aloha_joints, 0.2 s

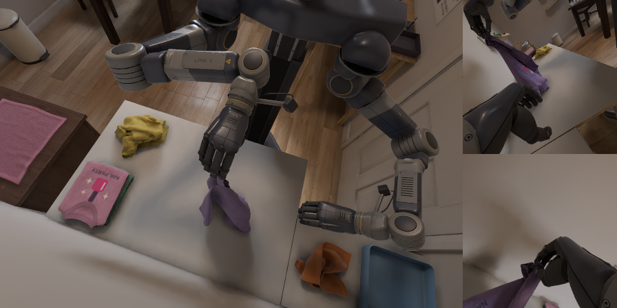R joints 18 99 -72 114 36 -103 82, 498 -16 1153, 53 0 -85, 85 0 53, 2, tips 16 42 122, 21 59 124, 4 60 124, -13 56 122, -27 58 110. L joints 70 72 -78 80 117 -89 -79, 442 286 932, 1 -18 -98, -3 98 -18, 55, tips 15 -12 124, 21 -82 125, 4 -82 125, -13 -83 122, -28 -85 109. Torso joints 547. Base. Camera 657 34 1615, -41 -9 -91, -37 92 7
[1.230, 1.254, -1.367, 1.394, 2.035, -1.559, -1.386, 0.58, 0.015, -0.012, 0.124, 0.021, -0.082, 0.125, 0.004, -0.082, 0.125, -0.013, -0.083, 0.122, -0.028, -0.085, 0.109, 0.312, 1.737, -1.252, 1.989, 0.620, -1.801, 1.426, 0.02, 0.016, 0.042, 0.122, 0.021, 0.059, 0.124, 0.004, 0.060, 0.124, -0.013, 0.056, 0.122, -0.027, 0.058, 0.110, 0.547, 0.000, 0.000, 0.000]

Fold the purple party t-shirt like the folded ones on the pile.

[1.231, 1.253, -1.368, 1.394, 2.034, -1.559, -1.387, 0.58, 0.015, -0.012, 0.124, 0.021, -0.082, 0.125, 0.004, -0.082, 0.125, -0.013, -0.083, 0.122, -0.028, -0.085, 0.109, 0.407, 1.686, -1.260, 2.045, 0.637, -1.763, 1.414, 0.01, 0.016, 0.046, 0.121, 0.021, 0.056, 0.123, 0.004, 0.059, 0.124, -0.013, 0.057, 0.122, -0.027, 0.058, 0.110, 0.548, 0.000, 0.000, 0.000]
